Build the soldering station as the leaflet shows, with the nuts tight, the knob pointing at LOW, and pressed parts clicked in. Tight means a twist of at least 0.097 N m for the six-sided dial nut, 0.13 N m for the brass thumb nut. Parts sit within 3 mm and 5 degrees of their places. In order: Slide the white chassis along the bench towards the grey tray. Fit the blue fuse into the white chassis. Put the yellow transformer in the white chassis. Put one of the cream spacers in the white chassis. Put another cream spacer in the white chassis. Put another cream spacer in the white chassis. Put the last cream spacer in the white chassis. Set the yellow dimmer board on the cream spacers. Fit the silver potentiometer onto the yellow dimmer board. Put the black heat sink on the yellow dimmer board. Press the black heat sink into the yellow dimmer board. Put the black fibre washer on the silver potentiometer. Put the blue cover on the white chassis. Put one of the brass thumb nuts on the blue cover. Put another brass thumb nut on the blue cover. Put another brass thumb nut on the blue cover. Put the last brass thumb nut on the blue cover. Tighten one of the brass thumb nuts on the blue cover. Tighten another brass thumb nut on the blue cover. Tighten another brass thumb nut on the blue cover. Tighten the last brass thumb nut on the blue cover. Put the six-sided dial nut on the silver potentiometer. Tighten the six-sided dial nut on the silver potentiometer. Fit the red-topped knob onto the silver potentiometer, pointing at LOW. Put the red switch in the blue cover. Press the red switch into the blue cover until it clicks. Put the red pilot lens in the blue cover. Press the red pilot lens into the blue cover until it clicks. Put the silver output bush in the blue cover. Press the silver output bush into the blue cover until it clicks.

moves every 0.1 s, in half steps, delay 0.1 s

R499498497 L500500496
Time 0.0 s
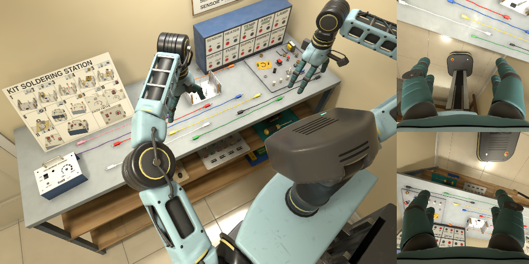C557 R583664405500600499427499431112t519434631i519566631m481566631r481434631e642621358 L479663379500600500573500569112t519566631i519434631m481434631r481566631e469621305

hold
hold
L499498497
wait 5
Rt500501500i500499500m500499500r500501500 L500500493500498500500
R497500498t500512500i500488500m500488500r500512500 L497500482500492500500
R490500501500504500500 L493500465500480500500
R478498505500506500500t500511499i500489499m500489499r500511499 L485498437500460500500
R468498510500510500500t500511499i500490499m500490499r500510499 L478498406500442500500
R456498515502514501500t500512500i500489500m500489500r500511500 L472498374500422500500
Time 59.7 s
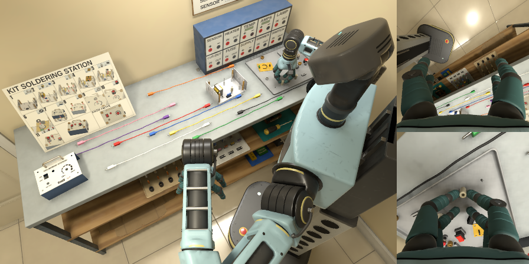C557 R589736474501600500400501503010t519487631i519513632m481514631r481487631e651687430 L493689320499600500401499513112t519566631i519434631m481434631r481566631e500641244

Rt500500499i500499499m500495500r500505500
Rm500495500r500505500
Rt500500499m500495500r500505500
Rt500502499i500497499m500499499r500501499
Rt500507498i500489496m500493496r500507496
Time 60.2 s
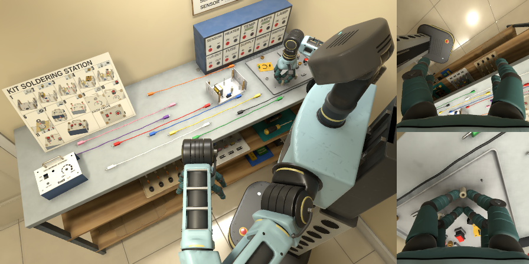C557 R589736474501600500400501503009t519487631i519513631m481507631r481493632e651687430 L493689320499600500401499513112t519566631i519434631m481434631r481566631e500641244

Rt500511496i500483493m500486493r500514492
Rt500513494i500479490m500483490r500518490
Rm500484491
hold
hold
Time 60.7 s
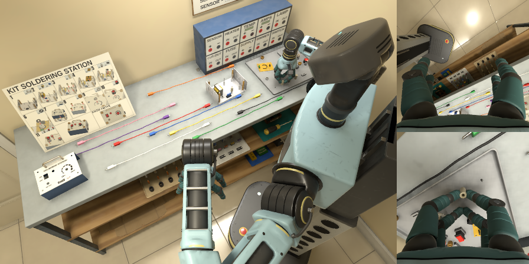C557 R589736474501600500400501503005t519490630i519511631m481505630r481495630e651687430 L493689320499600500401499513112t519566631i519434631m481434631r481566631e500641244

R501482498
R501462498
R498436499
R491418499
R469414500500494500500
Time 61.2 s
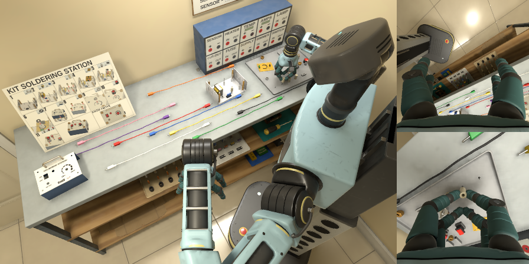C557 R589730474500600500400500503005t519490630i519511631m481505630r481495630e651687431 L493689320499600500401499513112t519566631i519434631m481434631r481566631e500641244

R442422499500490500500
R407446501500482500500
R379470502499478502500e436436604
R351488501499472502500
R333496500499468502500
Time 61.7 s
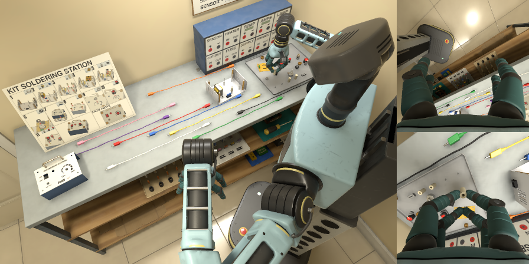C557 R573718475501600500400501493005t519490630i519511631m481505630r481495630e644681444 L493689320499600500401499513112t519566631i519434631m481434631r481566631e500641244

R325498502501468503500
R324496503501468503500e332284584
R329496506501470503500e312306548
R333498504501470503500
R346500498500472504500
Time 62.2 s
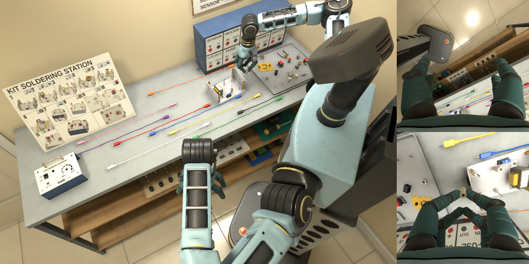C557 R540718476502600500404502472005t519490630i519511631m481505630r481495630e616646465 L493689320499600500401499513112t519566631i519434631m481434631r481566631e500641244

R367504495499476506500
R403512494499482506500e394478486
R437518496500488504500e429488486
R466516498e459494491
hold
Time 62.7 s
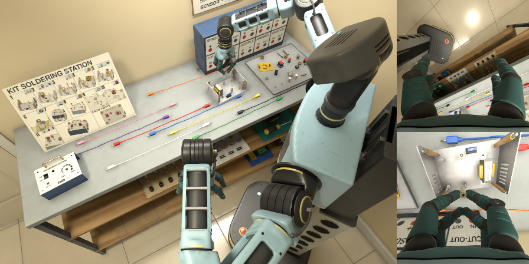C557 R518719476501600499409500459005t519490630i519511631m481505630r481495630e588635464 L493689319499600500401499513112t519566631i519434631m481434631r481566631e500641244

hold
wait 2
R503500499
R503504499501500503500
R504508500500500504500
R504512500e503500499
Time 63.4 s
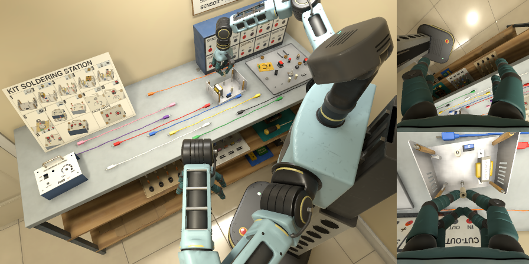C557 R517720476500600500409500458005t519490630i519511631m481505630r481495630e586635463 L493689319499600500401499513112t519566631i519434631m481434631r481566631e500641244

R506512499500500504500e501496498
R503510499e495494497
R503508499e495494497
R503510499e492498497
R503512499
